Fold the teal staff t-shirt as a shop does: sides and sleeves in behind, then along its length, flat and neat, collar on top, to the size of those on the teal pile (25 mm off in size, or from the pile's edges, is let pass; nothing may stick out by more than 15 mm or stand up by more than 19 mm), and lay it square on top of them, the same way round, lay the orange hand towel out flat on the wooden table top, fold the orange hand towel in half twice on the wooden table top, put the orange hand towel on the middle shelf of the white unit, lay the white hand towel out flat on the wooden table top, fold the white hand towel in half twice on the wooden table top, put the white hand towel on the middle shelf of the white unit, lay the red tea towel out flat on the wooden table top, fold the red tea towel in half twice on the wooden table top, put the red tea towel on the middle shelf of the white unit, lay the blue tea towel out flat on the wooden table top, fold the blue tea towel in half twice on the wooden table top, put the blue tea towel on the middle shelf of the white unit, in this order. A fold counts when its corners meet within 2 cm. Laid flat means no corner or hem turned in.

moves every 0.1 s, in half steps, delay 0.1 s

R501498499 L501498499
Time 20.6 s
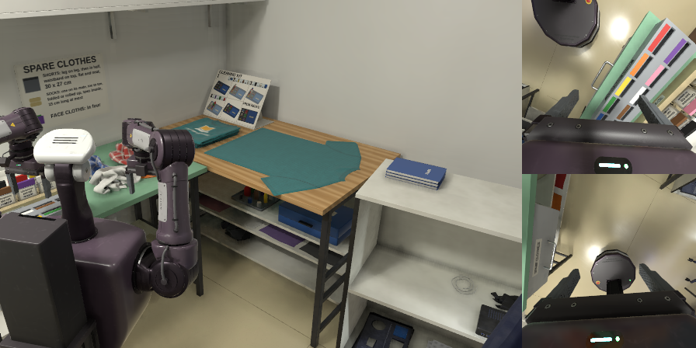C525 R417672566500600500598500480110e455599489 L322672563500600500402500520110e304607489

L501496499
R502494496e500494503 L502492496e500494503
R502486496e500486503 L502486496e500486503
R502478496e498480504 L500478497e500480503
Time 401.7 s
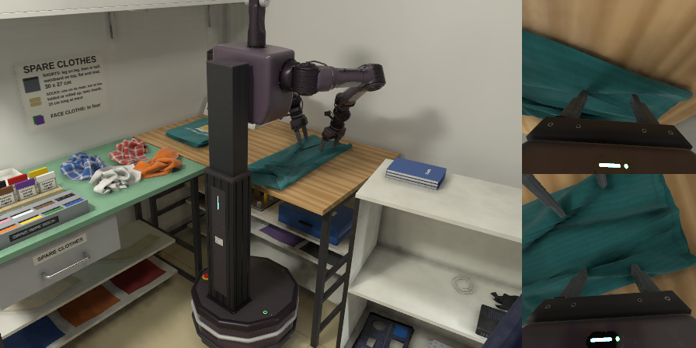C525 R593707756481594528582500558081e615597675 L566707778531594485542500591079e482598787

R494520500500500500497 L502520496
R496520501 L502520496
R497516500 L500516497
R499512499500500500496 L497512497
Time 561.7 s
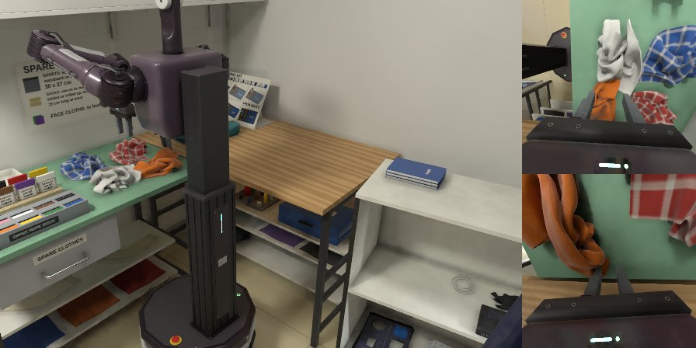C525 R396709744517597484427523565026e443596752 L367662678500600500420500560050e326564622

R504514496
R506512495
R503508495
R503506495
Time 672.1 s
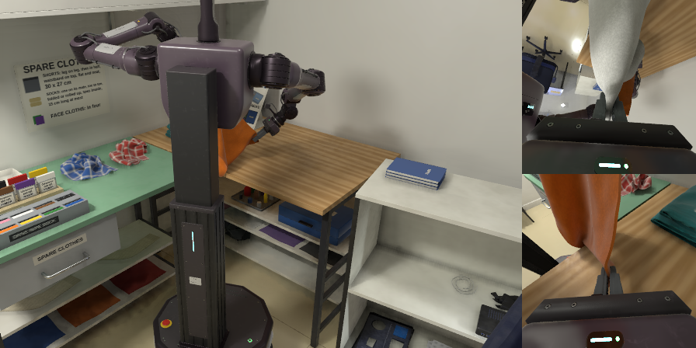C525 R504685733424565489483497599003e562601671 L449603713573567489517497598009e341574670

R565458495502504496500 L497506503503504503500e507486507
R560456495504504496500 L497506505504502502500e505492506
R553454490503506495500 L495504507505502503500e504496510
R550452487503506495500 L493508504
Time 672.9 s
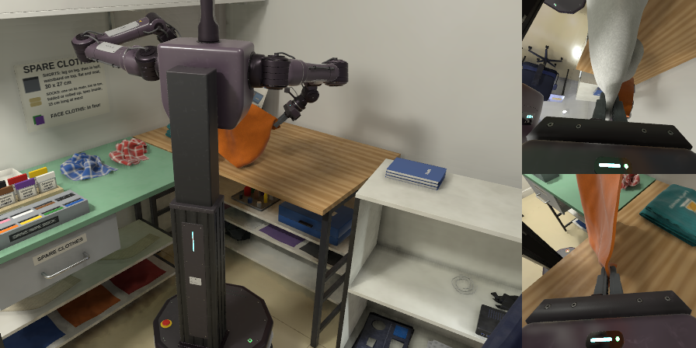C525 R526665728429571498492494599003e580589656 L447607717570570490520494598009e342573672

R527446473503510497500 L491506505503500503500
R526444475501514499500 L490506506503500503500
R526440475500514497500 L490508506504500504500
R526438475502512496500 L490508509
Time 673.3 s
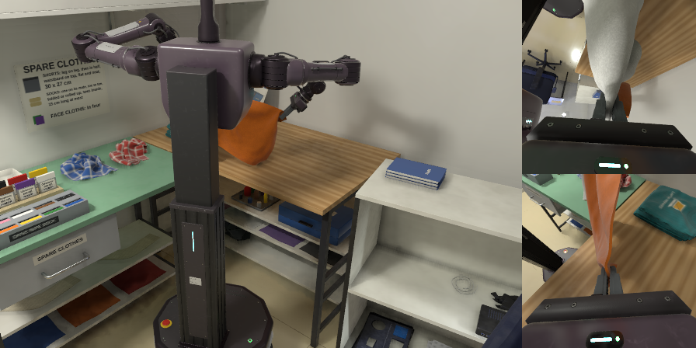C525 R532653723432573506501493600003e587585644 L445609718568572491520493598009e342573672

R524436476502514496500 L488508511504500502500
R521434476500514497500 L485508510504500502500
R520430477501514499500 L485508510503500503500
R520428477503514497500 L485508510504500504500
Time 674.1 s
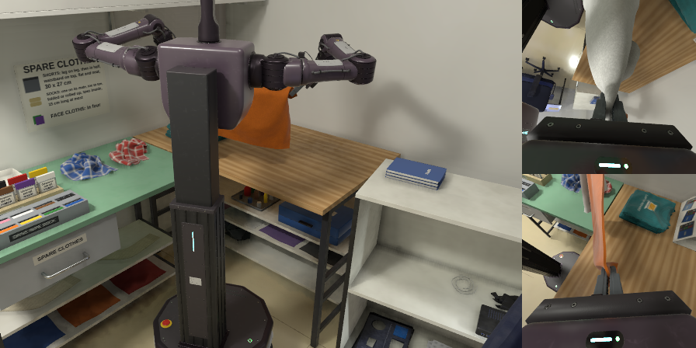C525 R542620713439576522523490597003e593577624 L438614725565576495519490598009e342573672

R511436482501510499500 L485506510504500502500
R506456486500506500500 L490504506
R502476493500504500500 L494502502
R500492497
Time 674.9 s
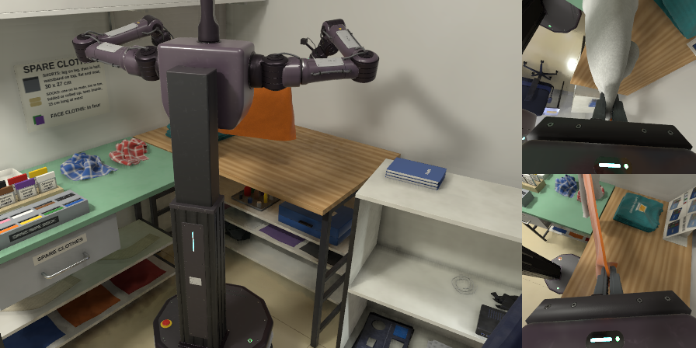C525 R543612711441576525527489596003e594575621 L436615727564577496519489597009e342574672

R499498499
hold
hold
L499496496
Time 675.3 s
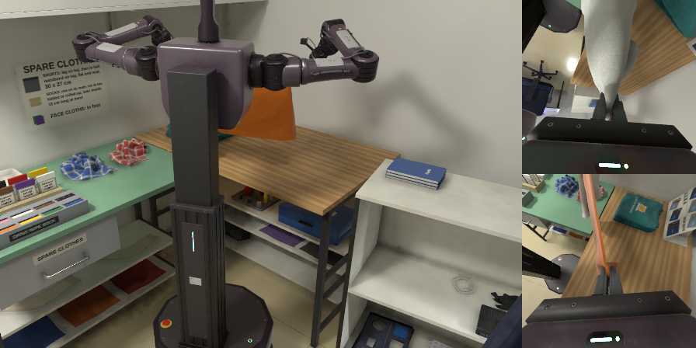C525 R543612712441576525527489596003e594575621 L436615727564576496519489597009e342574672

L499496496
hold
hold
B501500495
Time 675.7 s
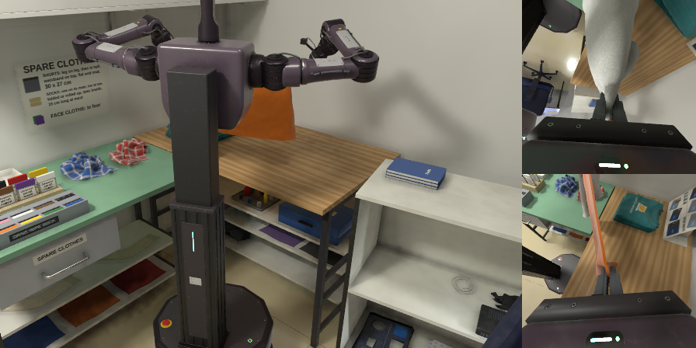C525 R543612711441576525527489596003e594575621 L436614726564576496520489597009e342574672

B504501483
B508502468
B511503454
B513503443
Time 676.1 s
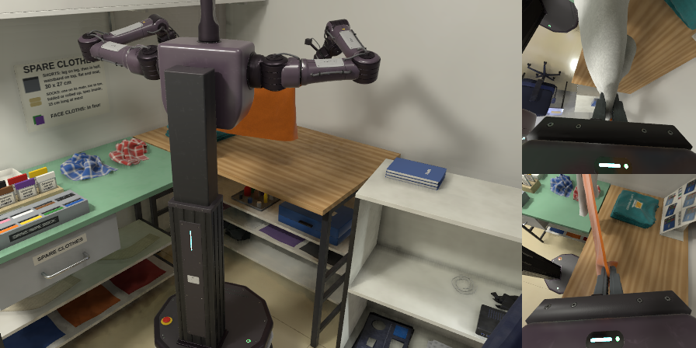C525 R554612706444577532537489592003e594575612 L449614732564576489530488595009e348574686

R501500499 B515503435
B516503430
B516503429
B516503433
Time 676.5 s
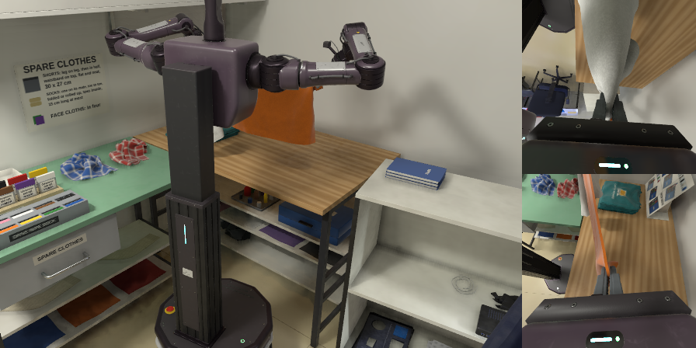C525 R573612691452576543556489582003e592575591 L476615739560576476549488586009e367574714

B514502439
B512502448
B509502461
B506502475
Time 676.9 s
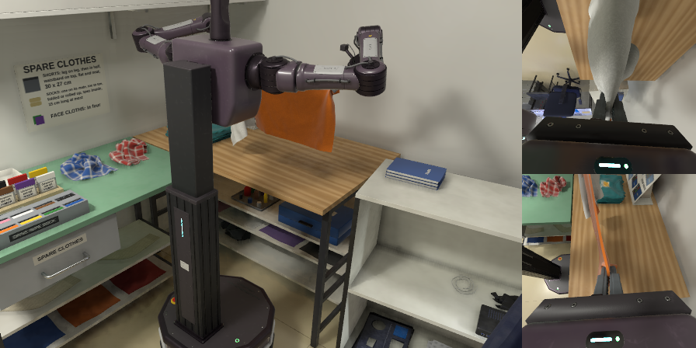C525 R584612679458576549567489574003e588575575 L494615740556577468561488579009e385574733

B502501489
hold
hold
hold
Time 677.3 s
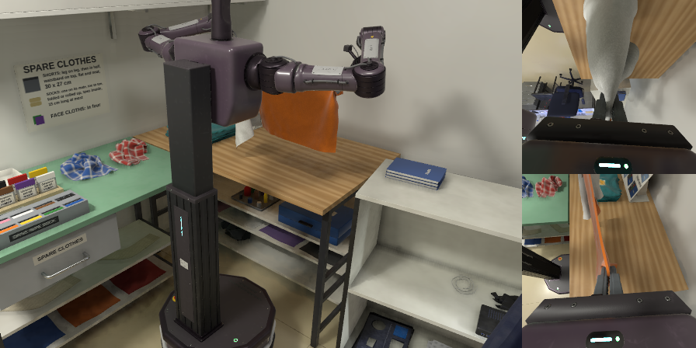C525 R584612677459576550568489573003e587575574 L496614740556576467562488578009e387574735

hold
hold
hold
hold
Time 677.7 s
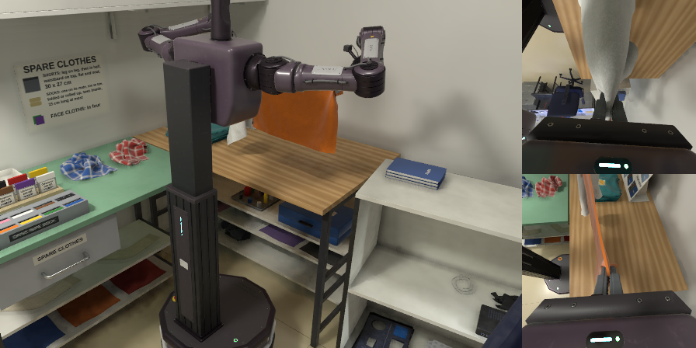C525 R585612678459576550568489573003e587575574 L497615740555576467562488578009e388574735

hold
hold
hold
hold
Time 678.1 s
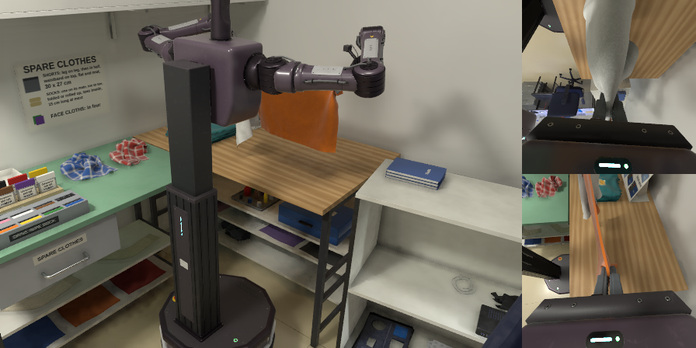C525 R584612677459576550568489573003e587575574 L496614740556576467562488578009e388574735

hold
hold
hold
hold
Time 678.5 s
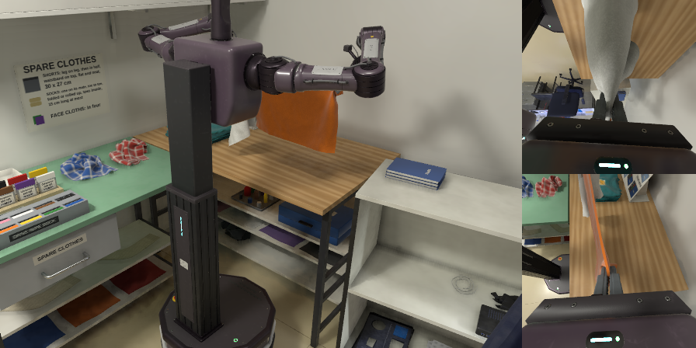C525 R584612678459576550568489573003e587575574 L496614740556576467562488578009e388574735

hold
hold
hold
hold
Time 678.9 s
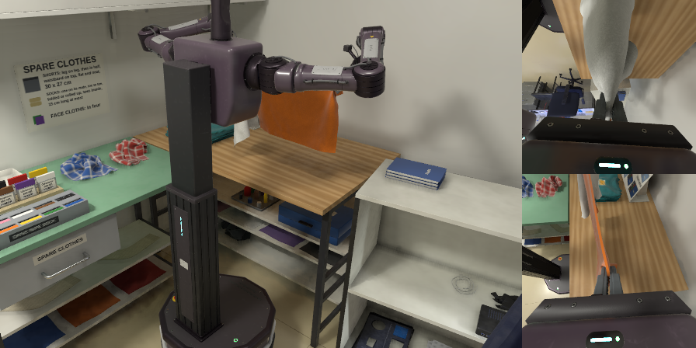C525 R584612678459576550568489573003e587575574 L496614740556576467562488578009e388574735

hold
hold
hold
hold
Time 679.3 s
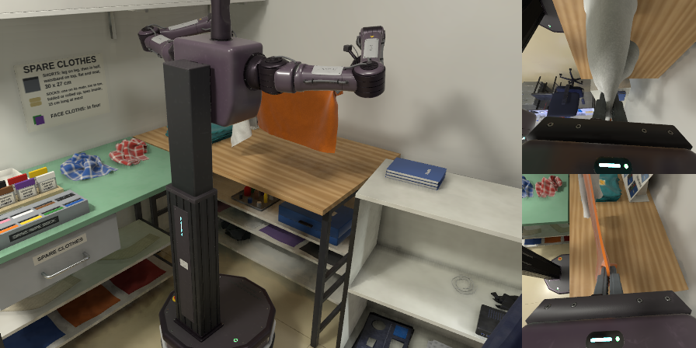C525 R584612678459576550568489573003e587575574 L496614740556576467562488578009e388574735

hold
hold
hold
hold
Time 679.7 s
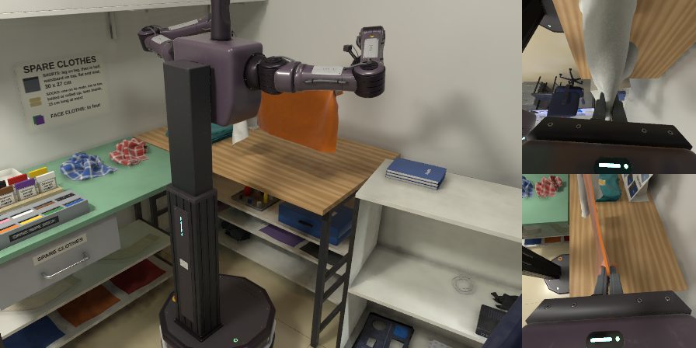C525 R584612678459576550568489573003e587575574 L496614740556576467562488578009e388574735

hold
hold
hold
hold
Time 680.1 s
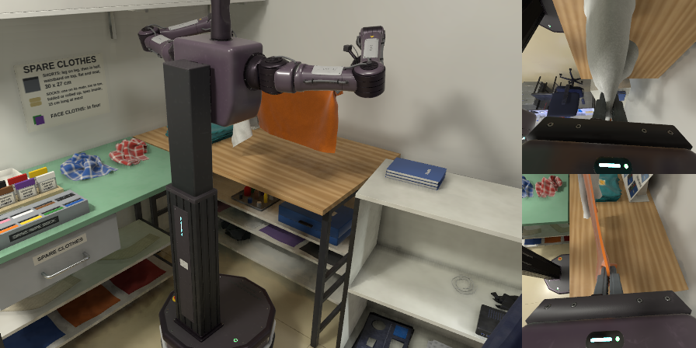C525 R584612678459576550568489573003e587575574 L496614740556576467562488578009e388574735

hold
hold
hold
hold
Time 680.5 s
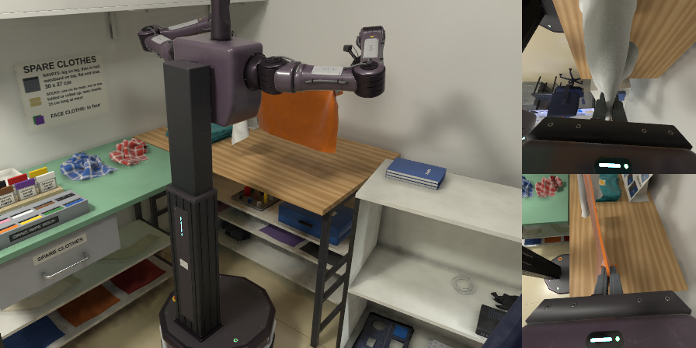C525 R584612678459576550568489573003e587575574 L496614740556576467562488578009e388574735

hold
hold
hold
hold
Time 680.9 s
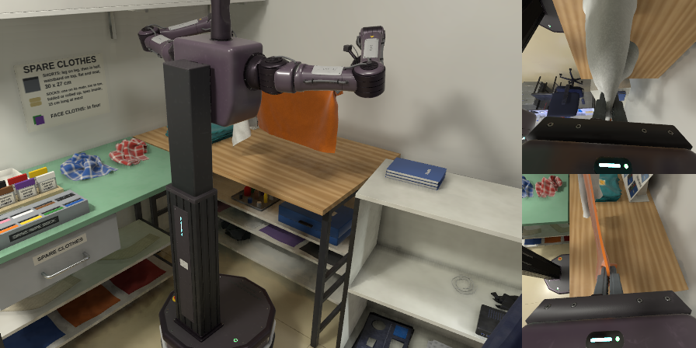C525 R584612678459576550568489573003e587575574 L496614740556576467562488578009e388574735

hold
hold
hold
hold
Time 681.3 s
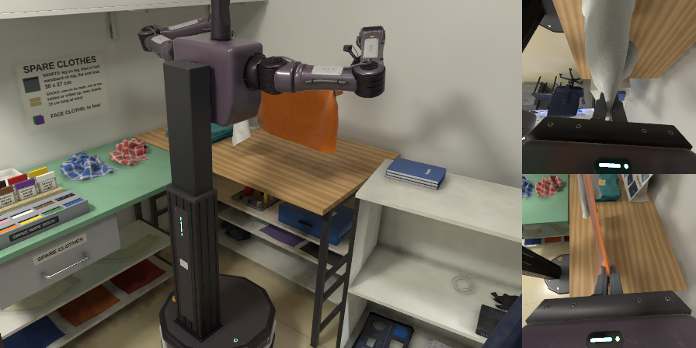C525 R584612678459576550568489573003e587575574 L496614740556576467562488578009e388574735

hold
hold
hold
hold
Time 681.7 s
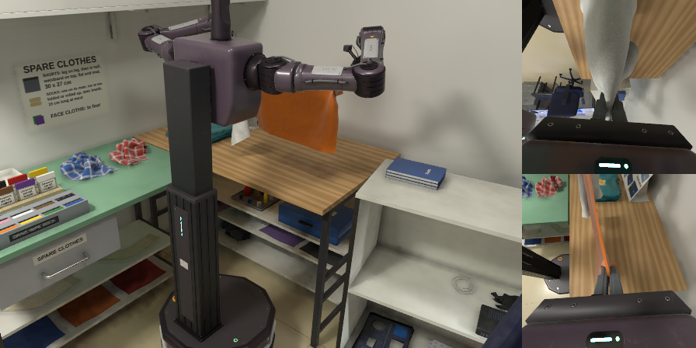C525 R584612678459576550568489573003e587575574 L496614740556576467562488578009e388574735

hold
hold
hold
hold
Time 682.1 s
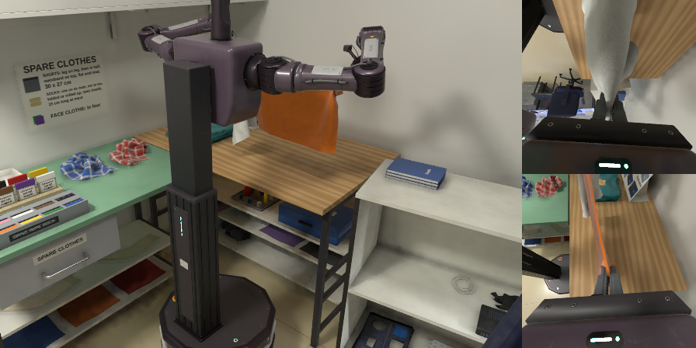C525 R584612678459576550568489573003e587575574 L496614740556576467562488578009e388574735

hold
hold
R498498515502500496500 L500498521504500499500
R499498535502502490500 L504500547509500498500
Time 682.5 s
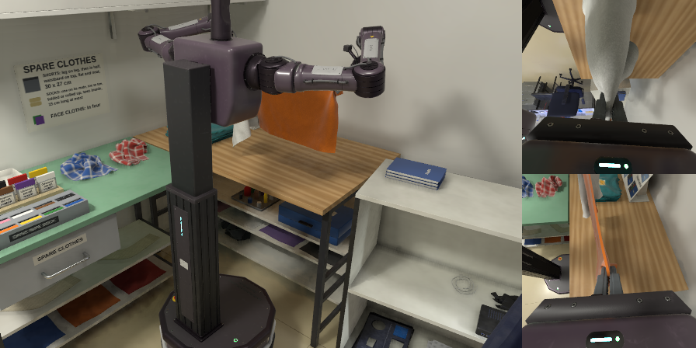C525 R584612680461577550568487573003e588575575 L497614743556577469562486578009e388573735

R502502557502502485500 L510504569513500497500
R504504568504502480500 L515506586517500495500
R507504571504504478500 L517510589519500494500
R510504566504504478500 L519512582519500494500
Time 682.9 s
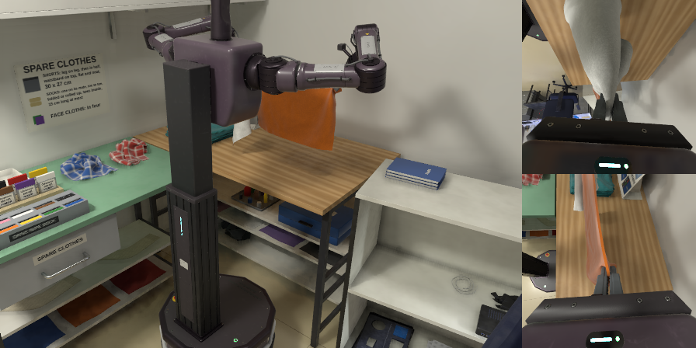C525 R586613695473581552566476571003e591573585 L501617762558578478561476575009e394572739

R512506556504504478500 L523514574519500494500
R517508552505502479500 L523516568519498494500
R520512549505502479500 L525520561519498494500e528492513
R523514547504504478500 L528522558522498494500
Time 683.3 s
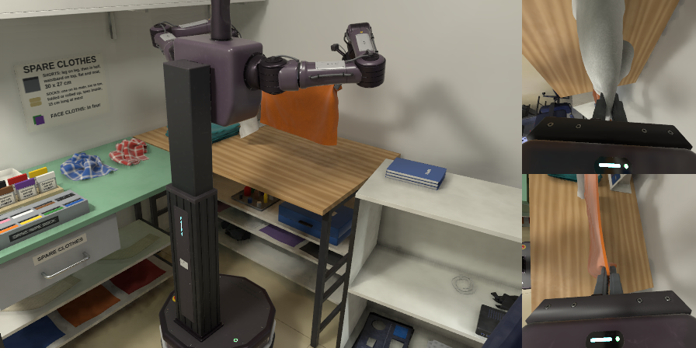C525 R589615706485582555563465569003e592572595 L505621775561578487560465572009e399571742

R524514543506504476500 L531522553522498494500
R526514538504502478500e501496531 L530526546519500494500
R531518534503502482500e499494533 L535526539514498495500
R536524532502504485500 L538530533513496497500
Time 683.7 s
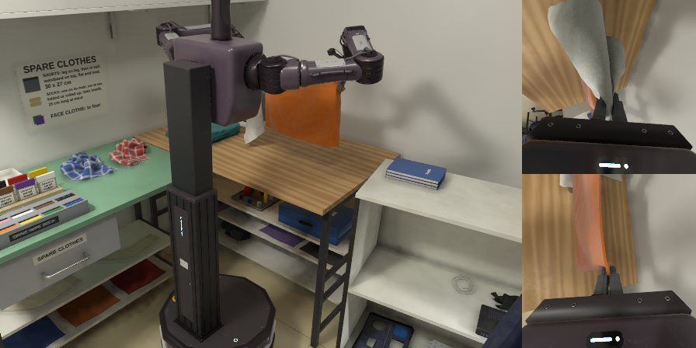C525 R596619716500582557558454567003e592571602 L512627787564577497558454568009e405571745

R542536527501506489500 L544538528513496499500
R547544523501506489500 L548544524511496501500
R549552516501504489500 L549548516510496499500
R545554508499504490500 L544550507510496499500
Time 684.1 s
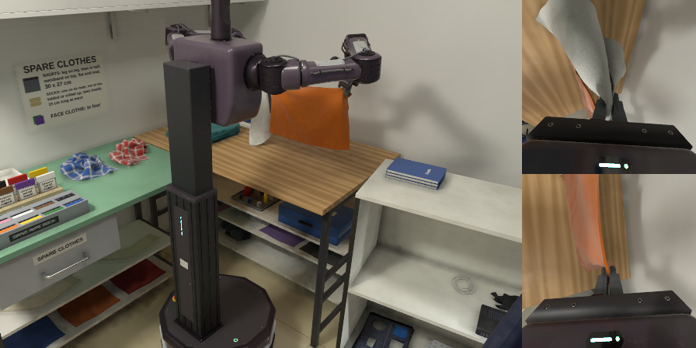C525 R606629722509582556556449565003e592574608 L523637793563577505556450565009e415574748

R532552493499504490500 L530550495
R518548481501504492500 L519548483506498500500e524514506
R508546469500504494500 L509546471e511514503
R498548459497504497500 L501544462e501518501
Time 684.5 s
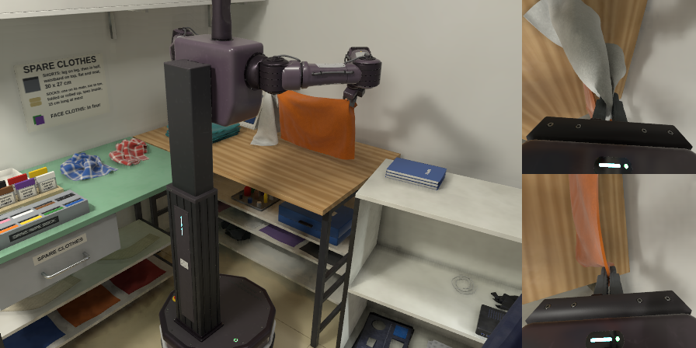C525 R611641719515582555555447564003e593578606 L528648790563577509556448564009e419577749

R493548453497502497500 L494548457501500499500e496522498
R489546454499502496500 L491546457e493518498
R483546456497502497500 L487546461
R480544462497502497500 L482542465
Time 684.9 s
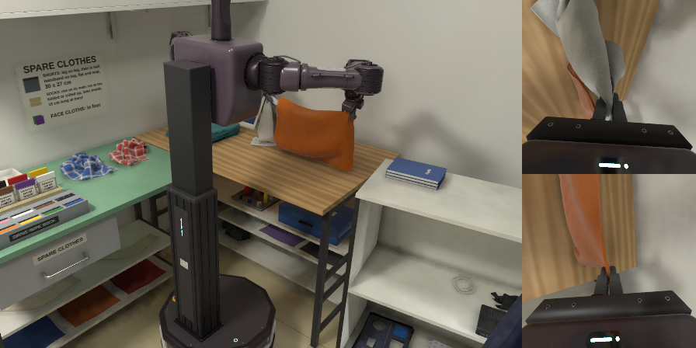C525 R608653708518583553555447564003e593582598 L526660781563577509556447564009e416581748

R478544463 L479542465
R477540465500502497500 L479538468501500499500
R486524475 L487520479
R495506491 L495504491
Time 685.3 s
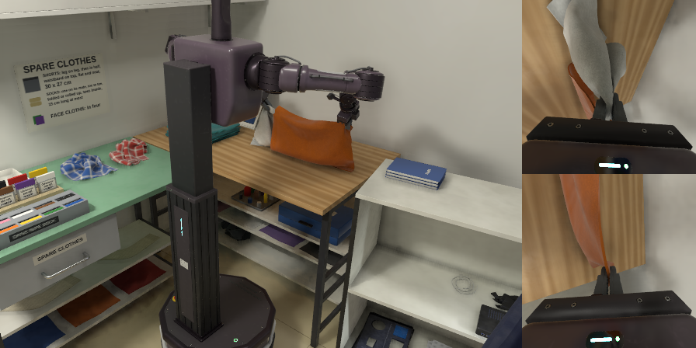C525 R605660702520583552555446564003e592585593 L523667775563577509555447564009e412584747

hold
hold
R499498499
hold
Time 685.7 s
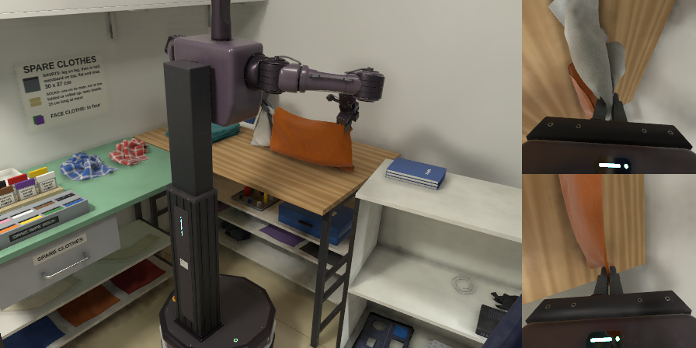C525 R605660703520583552555447564003e592585593 L523667775563577509555447564009e412584747

hold
R490510485 L491510487501500499500
R479530470500500497500e498502486 L483528472
R473540460 L475538463
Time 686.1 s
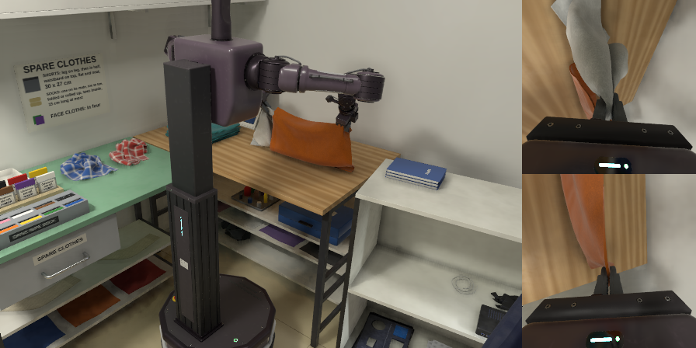C525 R603663700520583552555447564003e592585591 L521670773563577509555447564009e411585747

R473540457500502497500 L474536462503500497500
R470542457 L471536461
R470540460500502497500 L472536463
R470542460 L474536464
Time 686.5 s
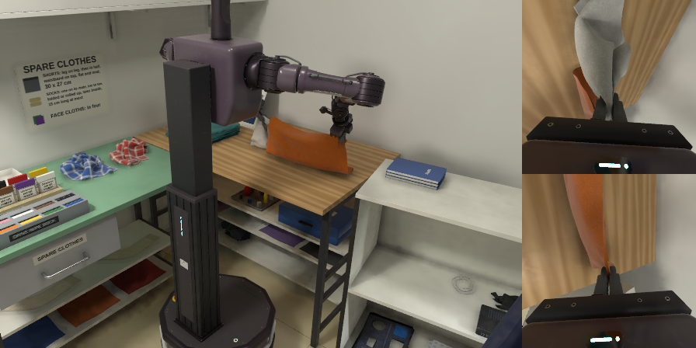C525 R596673691523583551555446564003e590588584 L516678765564576510555446564009e406588745

R470540460499500499500 L474536464
R470538460499502499500 L472534463
R471538461500502497500 L472534466501500499500
R470538463 L472534466
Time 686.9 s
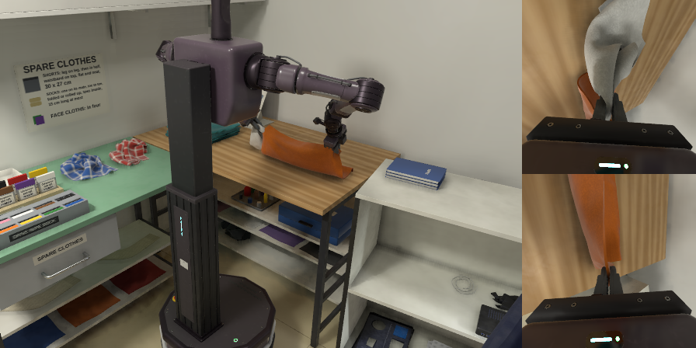C525 R589683681524583550555446564003e589590580 L509688756564576510555446564009e403590743

R471538464500500497500 L474534467503500497500e495508497
R471538464500502497500 L474534467
R472540463500502497500 L475532469
R472538466502502496500 L474534467501500499500
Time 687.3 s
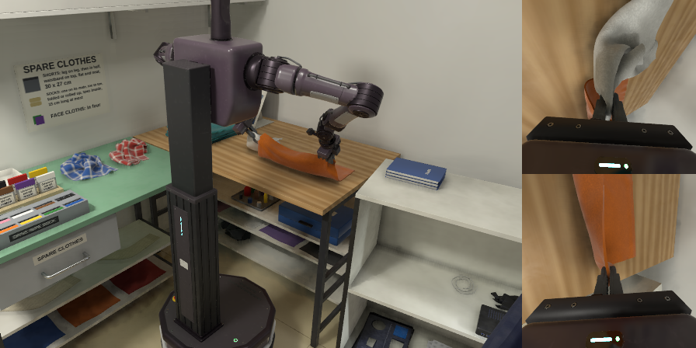C525 R583692674527583550554445563003e587593576 L504696749564576511554445563009e401592742

R471538464e497510500 L474534467
R471536464500502497500 L474532467503500497500
R474534467 L474530467
R472534466500500497500 L475528469
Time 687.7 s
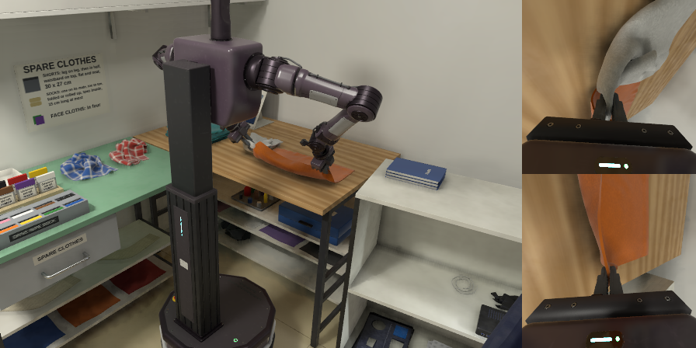C525 R578699667528582549554444563003e587595575 L499702743565575512554444563009e400596741

R474530467502500496500 L475524469501500499500
R474528467500502497500 L476522470
R475526469500502497500 L476518470501500499500
R475524469 L476516470
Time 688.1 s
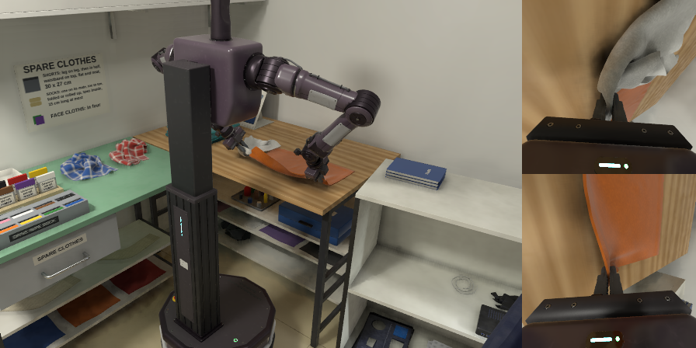C525 R572706660531582549553443562003e585599575 L493708736566575512554443562009e399598740

R476520470 L478514472
R476518470 L478514472
R476518470 L478512472
R482514476e492514491 L482508476
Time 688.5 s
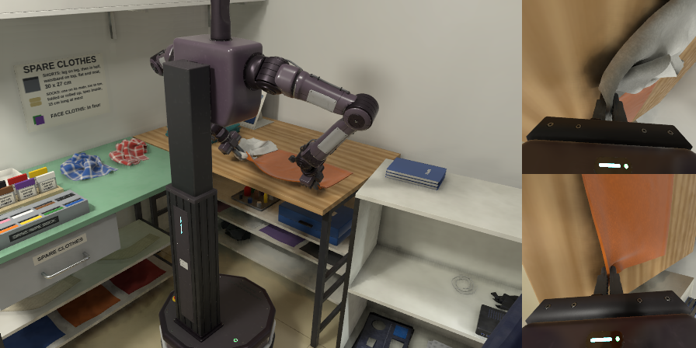C525 R567710654531582549553443562003e584602574 L489710731566575512554443562009e397600738

R485508484 L486506481
R491504490 L491504490
hold
L497500497
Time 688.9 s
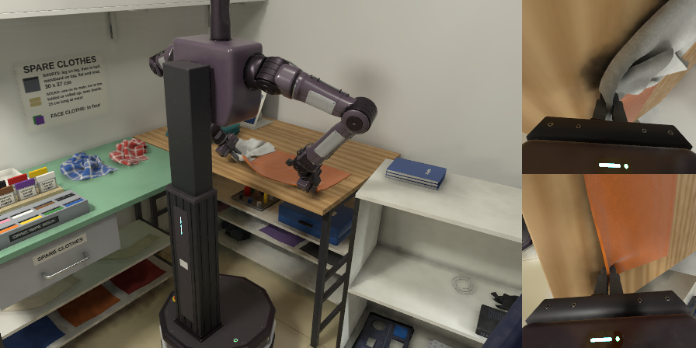C525 R566711652531581549553442562003e583603573 L487711729566574512553443562009e397600738

hold
R499498499
hold
hold
hold
